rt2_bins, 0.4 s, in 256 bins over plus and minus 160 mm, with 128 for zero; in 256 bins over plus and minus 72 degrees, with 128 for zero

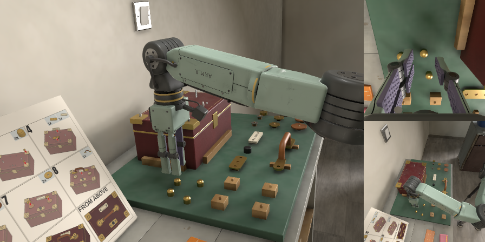R 705 272 877, 0 0 -100, 4 -100 0, 35. Camera 333 851 1223, 48 -81 -34, -87 -48 -8

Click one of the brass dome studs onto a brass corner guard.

0 128 128 126 128 128 131 181
